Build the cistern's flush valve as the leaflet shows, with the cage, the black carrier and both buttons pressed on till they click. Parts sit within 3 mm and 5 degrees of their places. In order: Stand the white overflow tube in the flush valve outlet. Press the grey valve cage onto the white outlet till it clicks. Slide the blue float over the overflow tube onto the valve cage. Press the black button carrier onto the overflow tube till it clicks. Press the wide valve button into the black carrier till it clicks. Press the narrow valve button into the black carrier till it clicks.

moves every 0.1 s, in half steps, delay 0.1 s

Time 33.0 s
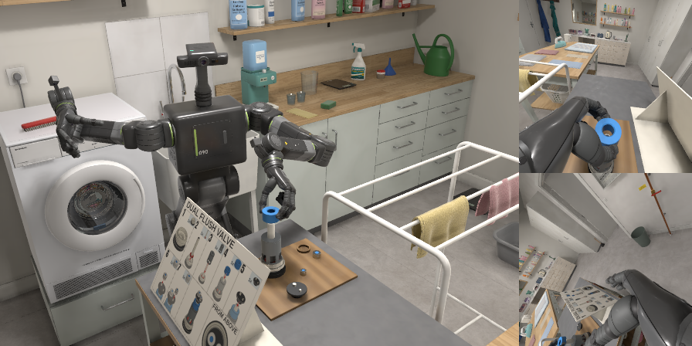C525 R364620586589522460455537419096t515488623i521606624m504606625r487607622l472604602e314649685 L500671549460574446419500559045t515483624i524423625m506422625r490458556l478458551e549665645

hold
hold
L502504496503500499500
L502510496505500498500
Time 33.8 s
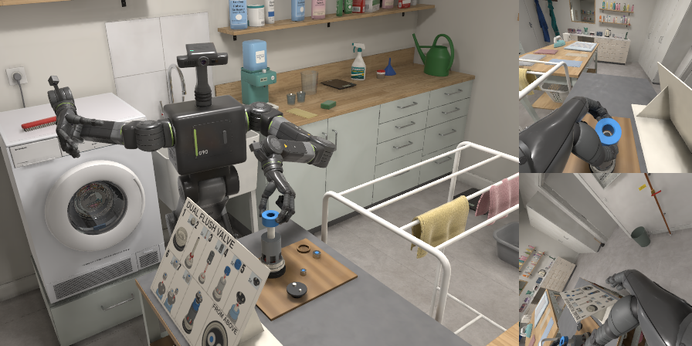C525 R364620586589522460455537419096t515488623i521606624m504606625r487607622l472604602e314649685 L500674549461576448420499560045t515483624i524423625m506422625r490458556l478458551e548665645

L503538499
L502544501
L502540501e503518508
L502532501e502512505
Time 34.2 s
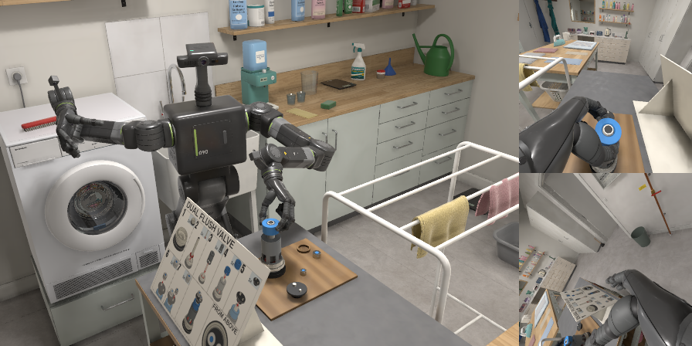C525 R364620586589522460455537419096t515488623i521606624m504606625r487607622l472604602e314649685 L500682549461576448420500560045t515483624i524423625m506422625r490458556l478458551e548669646

L503522499e501506503
L503516499
hold
hold
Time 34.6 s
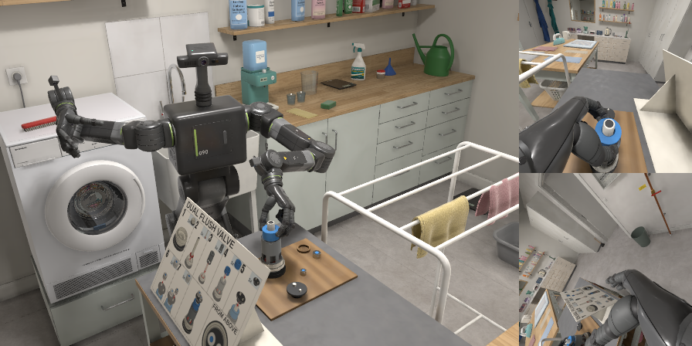C525 R364620586589522460455537419096t515488623i521606624m504606625r487607622l472604602e315649685 L500686548461576448420500560045t515483624i524423625m506422625r490458556l478458551e548671647

hold
Lt501489498i499505499m500506499
L502502501t499500500i500501500m500501500
L502502501499500502500t500501500i500499500m500499500
Lt500501500i500498500m500498500
Lt500501500i500498500m500498500
Lt500502500i500497500m500497500
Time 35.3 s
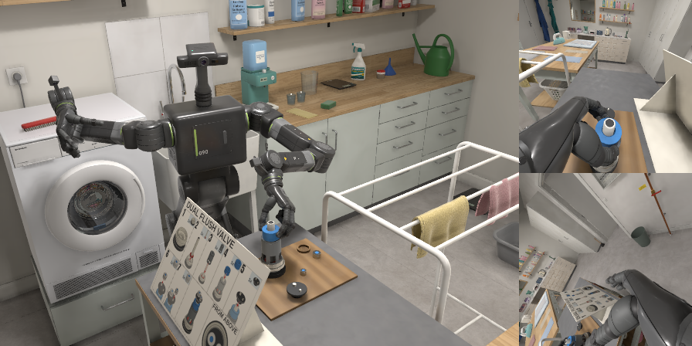C525 R364620586589522460455537419096t515488623i521606624m504606625r487607622l472604602e315649685 L500686549461576448420500560049t515485624i524422625m506421625r490458556l478458551e548672647

Lt500508500i500493500m500493500r500500503l500502503
Lt500507500m500495500r500501504l500501503
Lt500504500r501503505l501502506
Lr500501505l501500504
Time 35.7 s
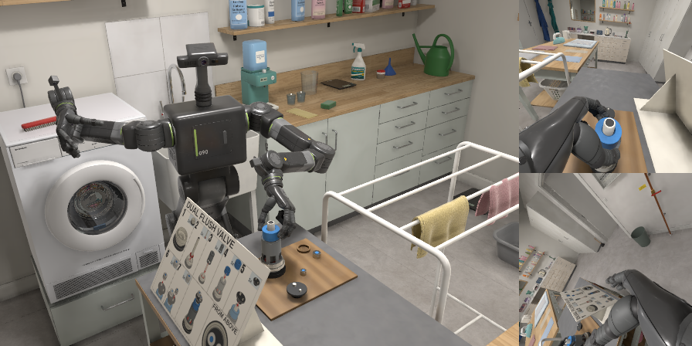C525 R364620586589522460455537419096t515488623i521606624m504606625r487607622l472604602e315649685 L500686549461576448420500560063t515492624i524415625m506415625r490459559l478459553e548672647

Lr500500504l500500503e503486497
Lr500499503l500500502e512460498
Lr500500502e518436499
Lr500500502e518424499
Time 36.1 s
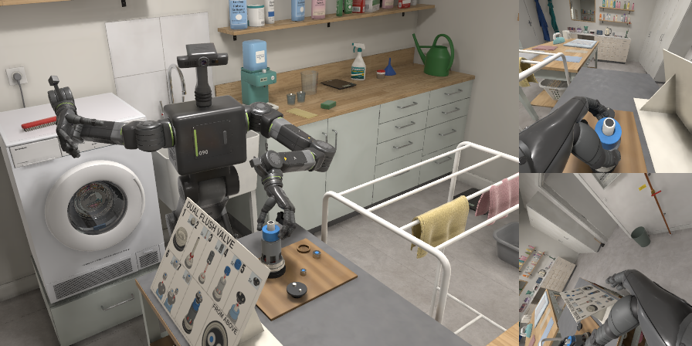C525 R364620586589522460455537419096t515488623i521606624m504606625r487607622l472604602e314649685 L500686548461576448420500560063t515492624i524414625m506415625r490459564l478460557e549669647

Ll500500501e513422499
Lr500500501e509420499
Ll501501501e504418500
Le497422497
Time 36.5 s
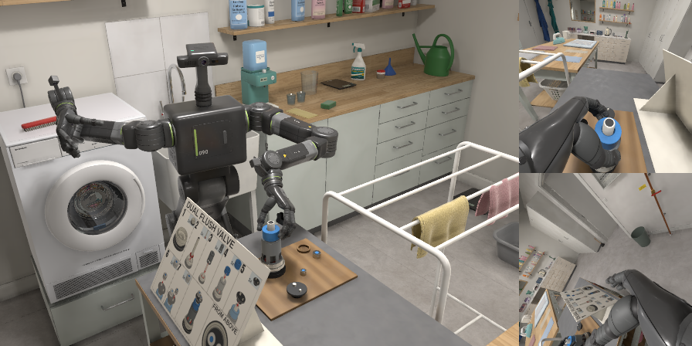C525 R364620586589522460455537419096t515488623i521606624m504606625r487607622l472604602e314649685 L500686548461576447420500560063t515492624i524414625m506415625r490459566l478460559e552655647

Le493424497
Le488428497
Le488448497
hold
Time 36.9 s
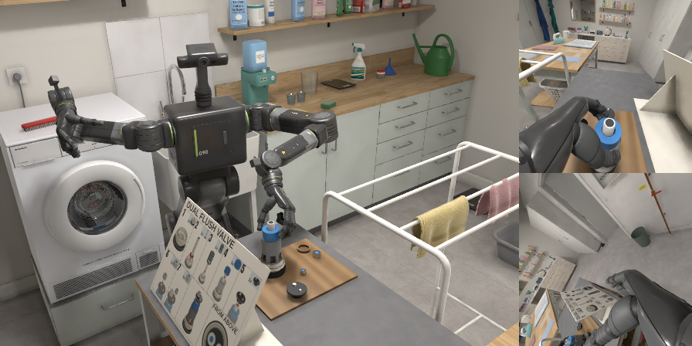C525 R364620586589522460455537419096t515488623i521606624m504606625r487607622l472604602e315649685 L500686548461576448420500560063t515492624i524414625m506415625r490460566l479461559e552641647

hold
L504500500
hold
Lm500499500
L511484509t500506500i500494500m500494500
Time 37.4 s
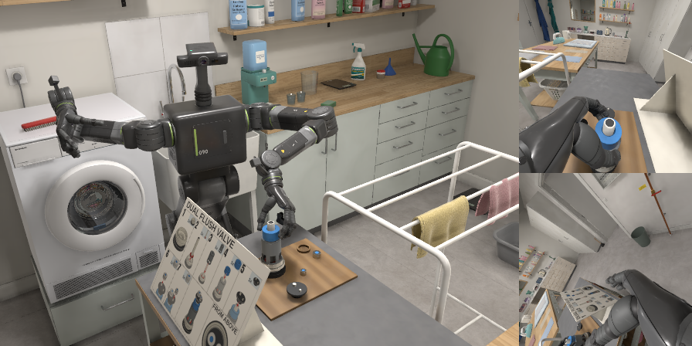C525 R364620586589522460455537419096t515488623i521606624m504606625r487607622l472604602e314649685 L500686549461576448420500560063t515492624i524414625m506415625r490460566l479461559e551638647

L525462524t500509500i500492500m500491500
L554448525500502500500i500493500
L584452512500506500500t500504500e539478551
L604472481499510502500e535492545
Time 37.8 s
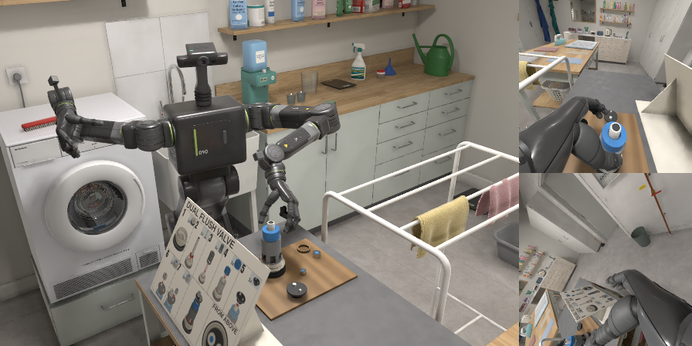C525 R364620586589522460455537419096t515488623i521606624m504606625r487607622l472604602e314649685 L504681551461576448420500560078t515500624i524407626m506407625r490460566l479461559e554635651

L607500454499512502500e520508524
L582532431499512502500e497528488
L551560415498512499500e476544459
L519576410498512499500e458552441
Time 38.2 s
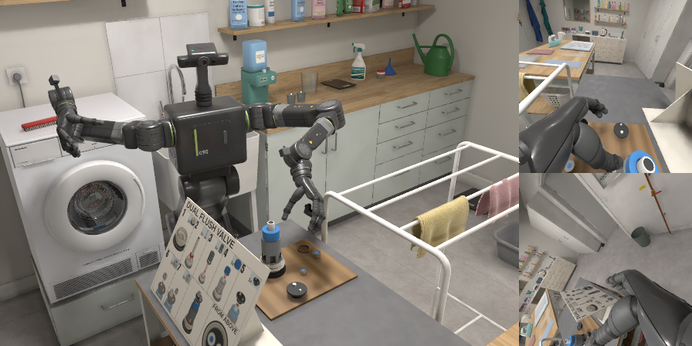C525 R364620586589522460455537419096t515488623i521606624m504606625r487607622l472604602e314649685 L522679545457575450424499565080t515501624i524406626m506406625r490460566l479461559e559636656

L497580416497510501500e448554434
L488578427497508501500
L485574439497506501500
L488566456500504500500
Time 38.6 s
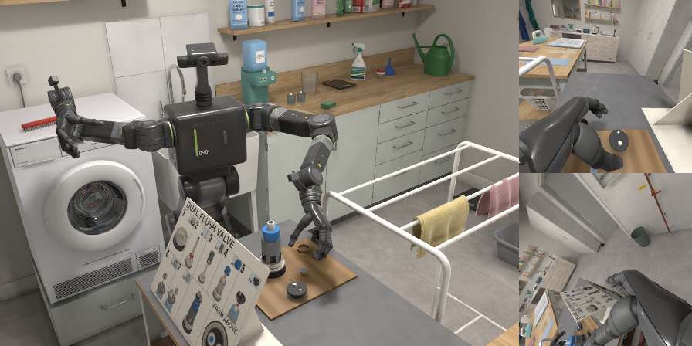C525 R364620586589522460455537419096t515488623i521606624m504606625r487607622l472604602e314649685 L523693529453575453429500571080t515501625i524406626m506406625r490460566l479461559e550645645

L488558471500504500500
L491542485
L496522494
hold
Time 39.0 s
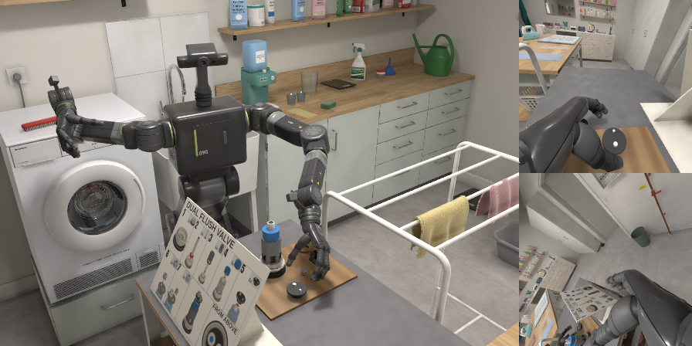C525 R364620586589522460455537419096t515488623i521606624m504606625r487607622l472604602e314649685 L520704523451575455432500573080t515501625i524406626m506406625r490460566l479461559e543654639

hold
hold
hold
Lt500501500i499498500m499507499
Lt500505500i496494500m498524491
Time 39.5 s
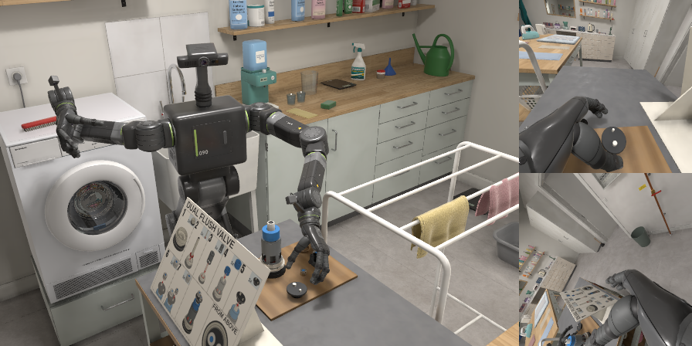C525 R364620586589522460455537419096t515488623i521606624m504606625r487607622l472604602e315649685 L520705523451575454431500573080t515501624i524406626m506406625r490460566l479461559e543654639

Lt500509499i493491499m499544471
Lt500509498i493492498m501541457
Lm502523465
Li498498499m501507482
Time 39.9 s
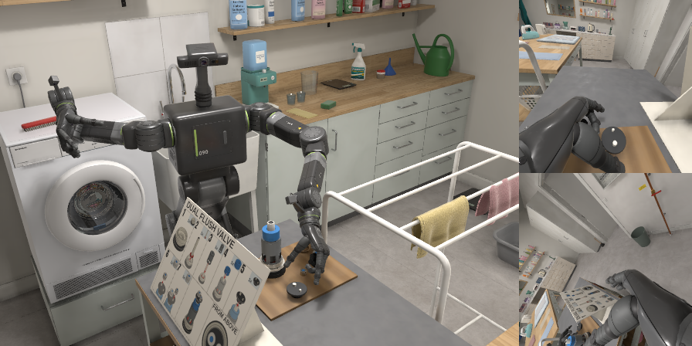C525 R364620586589522460455537419096t515488623i521606624m504606625r487607622l472604602e314649685 L520705523452575454431500573070t515510623i517396624m506454589r490460566l479461559e542654639

Lm500502493
Lt500501500m500500494
hold
Lm500500498
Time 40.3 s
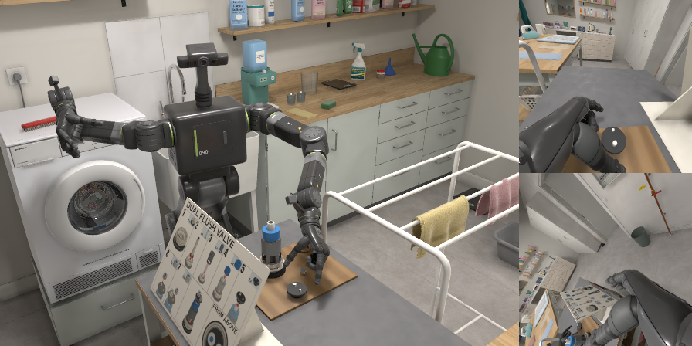C525 R364620586589522460455537419096t515488623i521606624m504606625r487607622l472604602e314649685 L520705523452575454431500573072t515513623i515395624m506456574r490460566l479461559e542654639

hold
L499510497t500489502i500511502
L493530491t500485502
L487546486t500491501i500509501
L486550483t500495500i500505500
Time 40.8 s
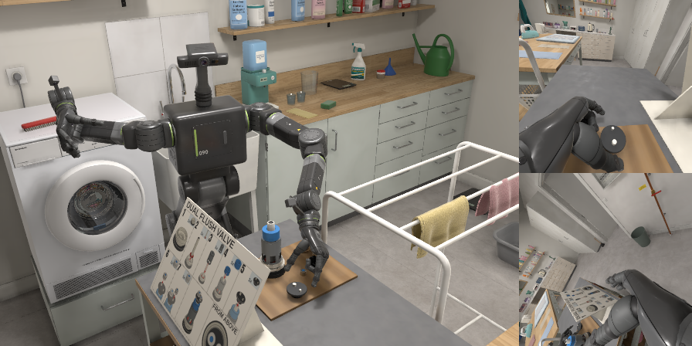C525 R364620586589522460455537419096t515488623i521606624m504606625r487607622l472604602e314649685 L519709522451575454431500573056t515501625i515405625m506456575r490460566l479461559e541656638

L490540487t500499500i500501500e471522486
L495526491t500492501i500507501m500500499r500500499l500500499e479512489
L497512497t500498500i500502500r500501500l500500501
Lt500494500i500507500r500500499l500500499
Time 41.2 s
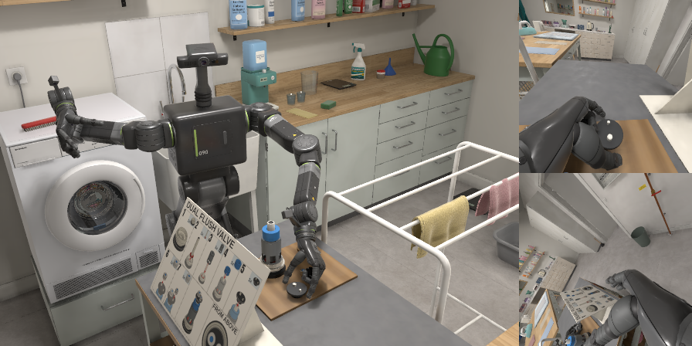C525 R364620586589522460455537419096t515488623i521606624m504606625r487607622l472604602e315649685 L517716519451575454431500573047t515495625i516411626m506456574r490460566l479461559e536661635

Lt500487500i500513500m500500497r500500497l500500498
Lt500502500i500498500m500500501r500499500l500500501
Lt500500499i499500500r500500501l500500501
Lt500499499i500504499m500500502
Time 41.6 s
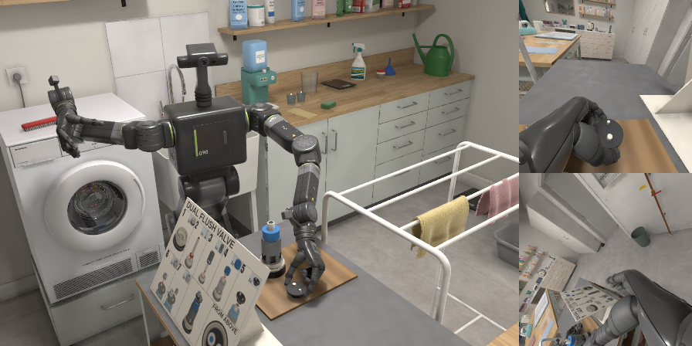C525 R364620586589522460455537419096t515488623i521606624m504606625r487607622l472604602e315649685 L517716519452575454431500573041t515491625i515415626m506457573r490460565l479461559e536661635

Lt501487499i501516498m500500498r500500498l500500498
Lt500499500i500499500m501500500r500500501l501500500
Lt500496500i500503500r500500501
Lt500488499i501512499m500500499r500500499l500500499
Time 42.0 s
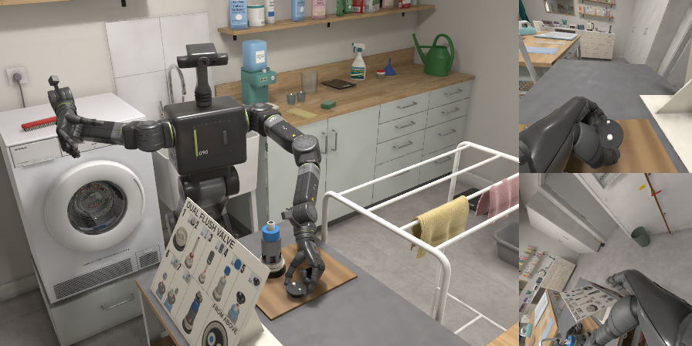C525 R364620586589522460455537419096t515488623i521606624m504606625r487607622l472604602e315649685 L517716519452575454431500573037t515489624i515418626m507457574r490460566l479461559e536661635

Lt501480498i502522497m499500497r500500497l500500497
Lt502478497i502522496
Lt502476497i502523496m500500497r500500497l501499497
Lt502476496m500500497r500500497
Lm500500497l501499498
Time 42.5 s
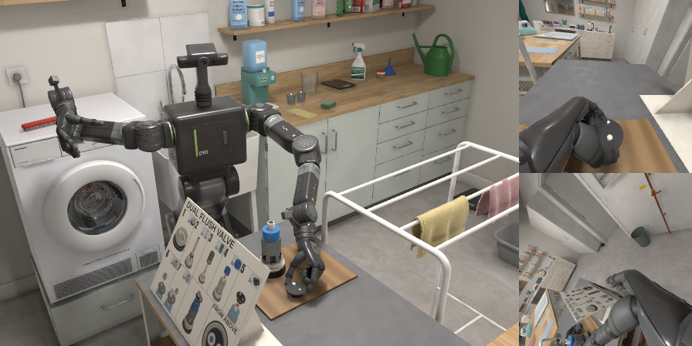C525 R364620586589522460455537419096t515488623i521606624m504606625r487607622l472604602e315649685 L517716519452575454431500573035t515488624i515421625m506457571r490460562l479461556e536661635

Lm500500497r500500497l500500498
hold
L502494501m500500497r500499497l500500498
L502468501499500502500
L502434501499502502500m500500497l500499499
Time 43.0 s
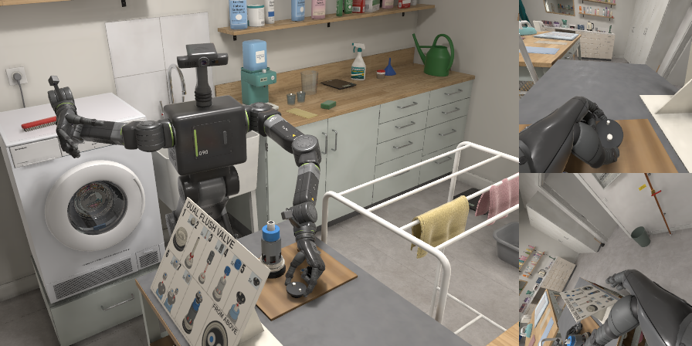C525 R364620586589522460455537419096t515488623i521606624m504606625r487607622l472604602e315649685 L517715519451575454431500573034t515487624i515421626m506456566r491459558l479460552e536660635

L501402509499508502500m500499498r499499499l500499499
L493388521500514500500e536434522
L485384535500520500500
L477386543500524500500m500499499r500498499l500499499
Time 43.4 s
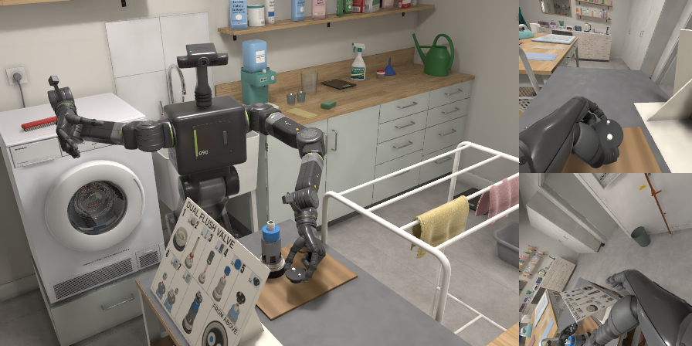C525 R364620586589522460455537419096t515488623i521606624m504606625r487607622l472604602e315649685 L516701521449574456434500575034t515487624i515421626m506456563r490459557l478459551e541653637

L472392551500526500500
L469394556500526500500
L468404560500524500500e535450539
L466416564500522500500
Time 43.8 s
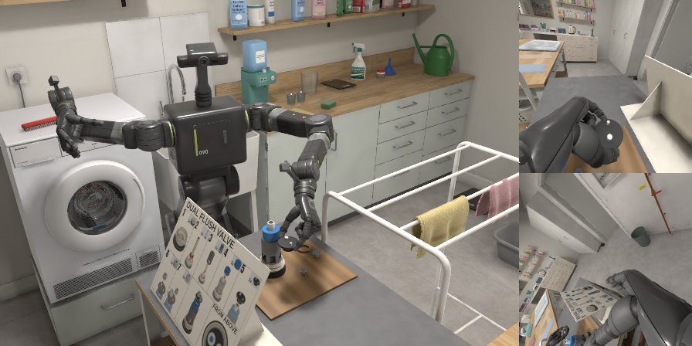C525 R364620586589522460455537419096t515488623i521606624m504606625r487607622l472604602e314649685 L510678531443574465448501585035t515487624i515421626m506455562r490457556l478458551e550640646

L463444567500520500500
L463474567501516503500
L467502558501512503500
L474514545
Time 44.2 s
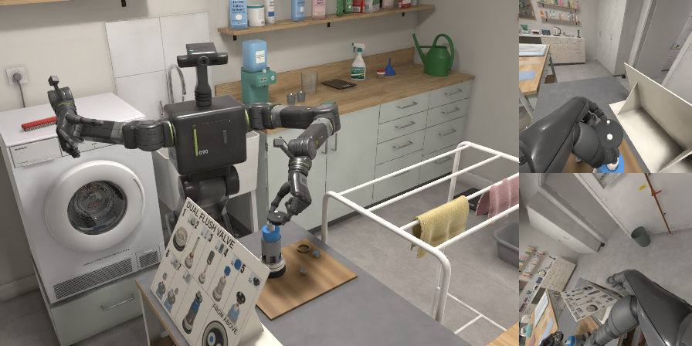C525 R364620586589522460455537419096t515488623i521606624m504606625r487607622l472604602e314649685 L503669544439574471458501591035t515487624i515421626m506455562r490457556l478458550e556636653

L486514527
L495508511
hold
hold
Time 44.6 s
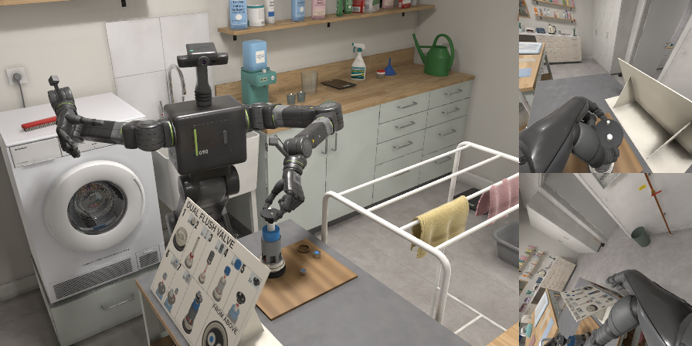C525 R364620586589522460455537419096t515488623i521606624m504606625r487607622l472604602e314649685 L500671549438574473460500592035t515487624i515421626m506455562r490457556l478458550e558636654

hold
L503504499501500498500
L502510496502500496500
L502514496e495496491
L503516497
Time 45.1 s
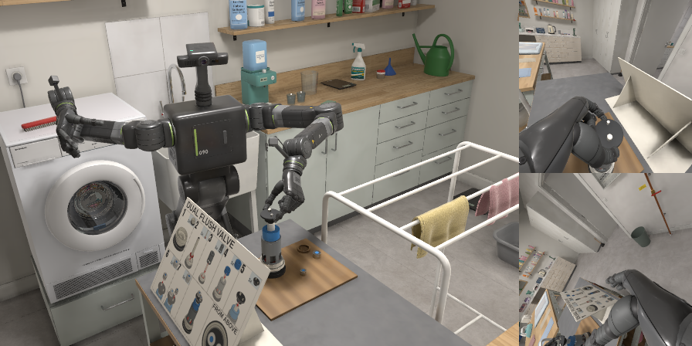C525 R364620586589522460455537419096t515488623i521606624m504606625r487607622l472604602e314649685 L500671548439574473460500592035t515487624i515421626m506455562r490457556l478458550e557636654

L504514500
L504514502
L502510501
hold
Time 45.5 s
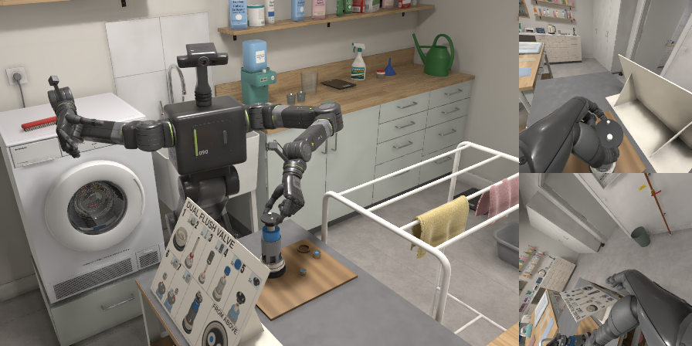C525 R364620586589522460455537419096t515488623i521606624m504606625r487607622l472604602e314649685 L501675548439575473460500592035t515487624i515421626m506455562r490457556l478458550e557637654

hold
hold
Lt500489499i501512499
Lt499500500i500501500
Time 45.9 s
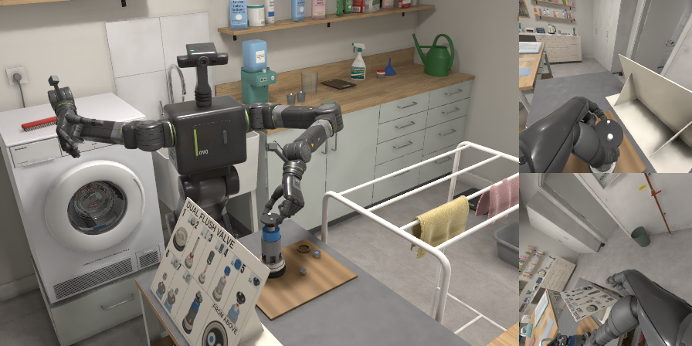C525 R364620586589522460455537419096t515488623i521606624m504606625r487607622l472604602e314649685 L500675548439575473460500592035t516487624i515421626m506455562r490457556l478458550e557637653

Lt500501500i500499500
Lt500501500i500498500
Lt500501500i500498500
Lt500502500i500498500
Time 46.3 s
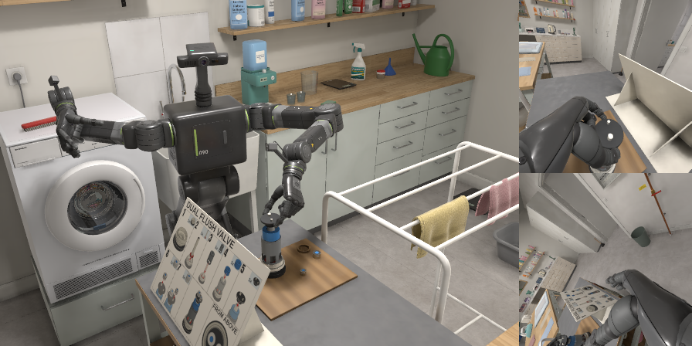C525 R364620586589522460455537419096t515488623i521606624m504606625r487607622l472604602e314649685 L501675548439575473460500592039t516490624i515418626m506455562r490457556l478458550e557637653

Lt499504500i500496500m500501504r500502504l500502503
Lt499503500m500502507r500501503l500501503
Lt499501500m500501508r500502507l501502506
Lm500500507l501501503
L502492501500498500500m500500505r500500504
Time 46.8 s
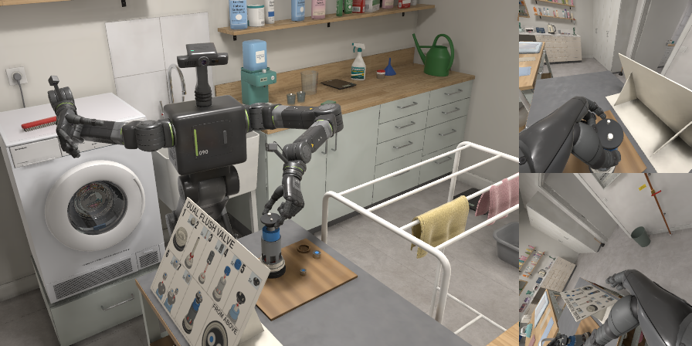C525 R364620586589522460455537419096t515488623i521606624m504606625r487607622l472604602e315649685 L500675548439575473460500592043t515493624i515414626m506457569r490459560l478460554e557637653

L502484501501494498500r500500502l500500502
L502480501503486499500t500495500i500504500r500501503l500501504
L501482503503476499500t500489500i500510500m500500501
L501486503503468499500t500489500i500511500
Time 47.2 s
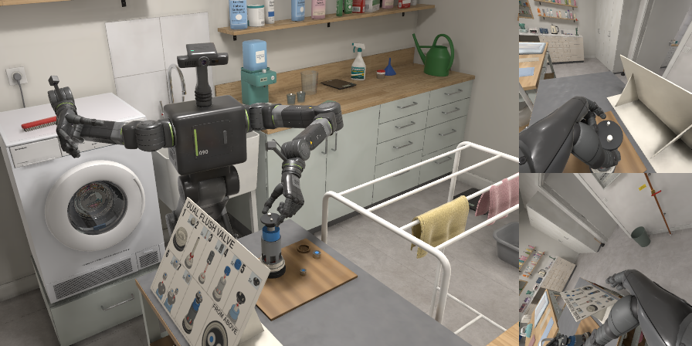C525 R364620586589522460455537419096t515488623i521606624m504606625r487607622l472604602e315649685 L501673548442576471455500589039t515490624i515416626m506457574r490460565l478461559e556634653

L498490504502464496500t500490500i500511500e482468490
L499490502502462496500t500491500i500506500
L499490502502462496500t500498500i500506500
L498490504503462499500t501497500
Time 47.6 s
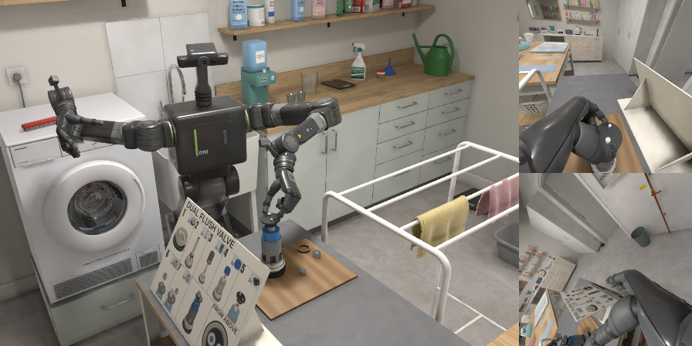C525 R364620586589522460455537419096t515488623i521606624m504606625r487607622l472604602e314649685 L500671548451577459436500577020t515477625i515428626m506457574r490460566l478461560e553629651

L500490504503462499500i500505499
L500492504501470498500t501491498i501510497m500500498r500499498l501499498
L503496503501482498500t500499500i499500500m500499500r500499500l500499500
L504504502i499497501m500500501
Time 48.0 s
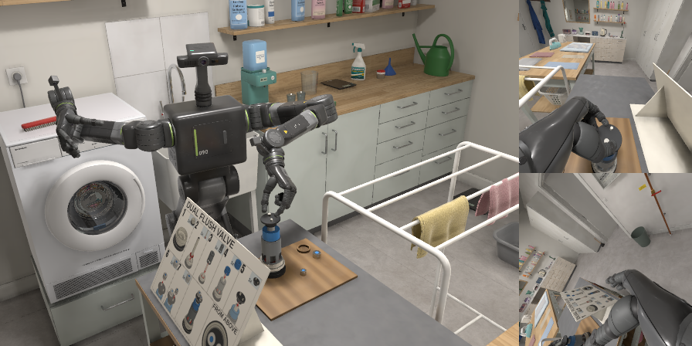C525 R364620586589522460455537419096t515488623i521606624m504606625r487607622l472604602e314649685 L500669549461578451421500562014t516475624i516434625m506457574r490460566l479461559e550627649

L504514502m500500501r500500501l500500501e498498499
L502520501
L503520499
L503518499
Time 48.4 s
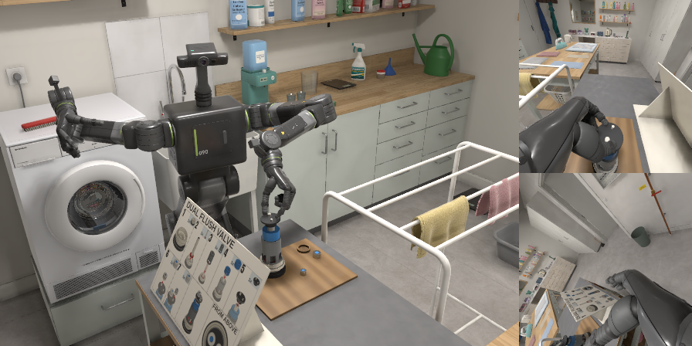C525 R364620586589522460455537419096t515488623i521606624m504606625r487607622l472604602e314649685 L501672549463578450420500560017t515475624i515431626m506456574r490459566l479461560e549627648

L502522501t499500500
L502526501
L503528499t498500500
L503530499t497500500
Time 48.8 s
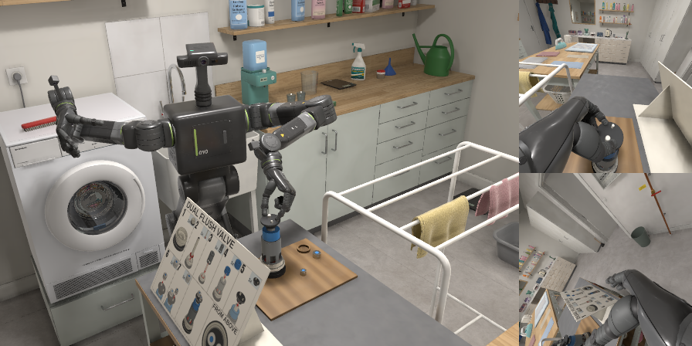C525 R364620586589522460455537419096t515488623i521606624m504606625r487607622l472604602e314649685 L501673549463578449420501560016t517475624i515431626m506456574r490459566l479461560e549628648

hold
Lt496500500
Lt495500500
hold
L501518498t494500500i499500500
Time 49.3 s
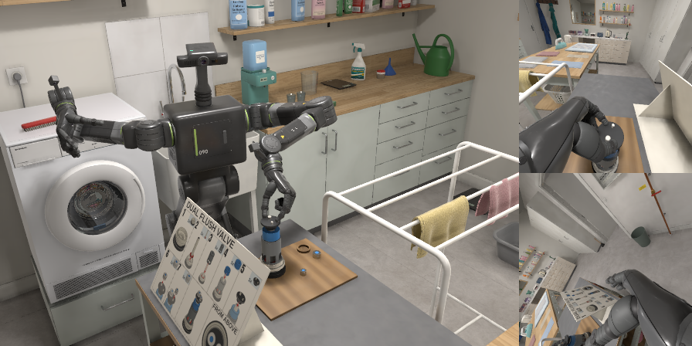C525 R364620586589522460455537419096t515488623i521606624m504606625r487607622l472604602e314649685 L501674549463577449420501560017t517475624i515431626m506456574r490459566l479461560e550629648

L501506498i499500499
L501494498
L502484496t494500499
L503480499
L502482501t499500500i500500501
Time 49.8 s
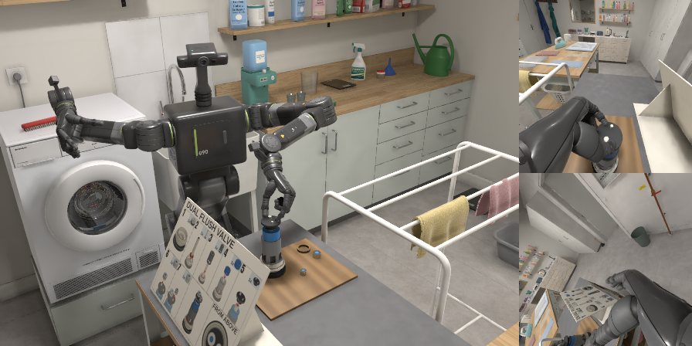C525 R364620586589522460455537419096t515488623i521606624m504606625r487607622l472604602e314649685 L500673549463578450420500560016t512475624i515432625m506456574r490459566l479461560e549628648

Lt503500501
Lt504500501
Lt503500500
hold
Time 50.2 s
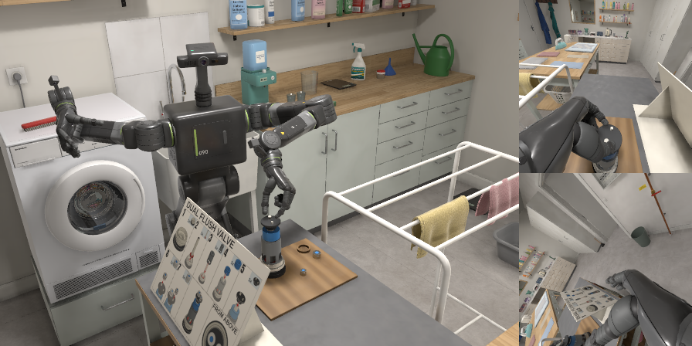C525 R364620586589522460455537419096t515488623i521606624m504606625r487607622l472604602e314649685 L500671549463578450420500560016t514475625i515431626m506457574r490459566l479461560e549628648

hold
L517480516t500502500i500498500e508480517
L532464533500496500500t500505500i500495500e521474533
L555478550500484500500e531478544
L566518554500470500500
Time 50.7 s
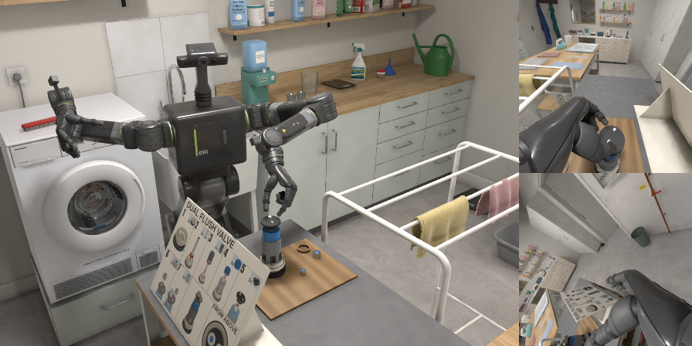C525 R364620586589522460455537419096t515488623i521606624m504606625r487607622l472604602e314649685 L503668551463578449419500559019t515477624i515429626m506457574r490459566l479461560e551625651

L570550550500462500500
L562564538500458500500
L553566529500458500500
L550568526502458501500e497526486
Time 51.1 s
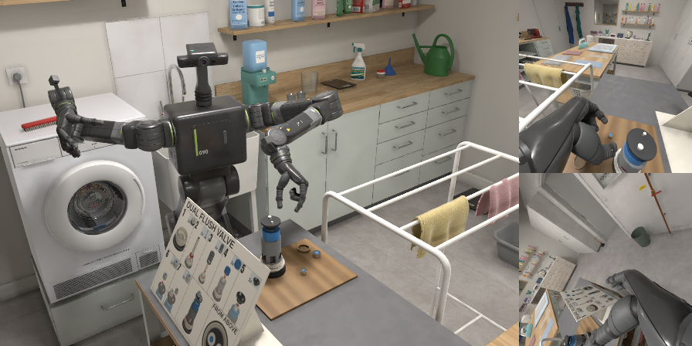C525 R364620586589522460455537419096t515488623i521606624m504606625r487607622l472604602e315649685 L515674560475578442409500541024t514480624i515426626m506457574r490459566l479461560e556627656

L550566526500458500500e494520484
L549568528500458500500
L549570528500458500500
L550574526500460500500e501566483
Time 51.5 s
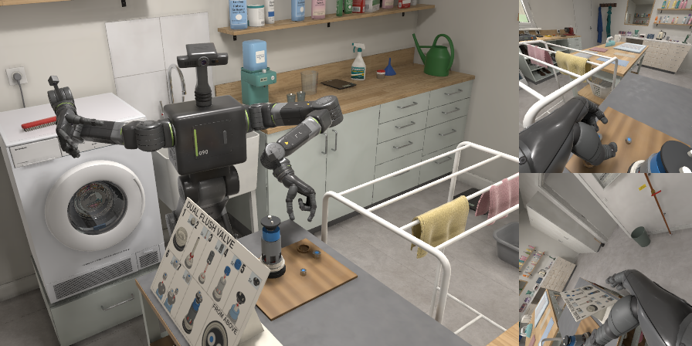C525 R364620586589522460455537419096t515488623i521606624m504606625r487607622l472604602e314649685 L525686565491578438401500515024t514480624i515426626m506457574r490459566l479461560e556631654

L546572520500464500500e504576486
L541570515500470500500e504578491
L527562507500480500500e498562490
L517552501500488500500e495554491
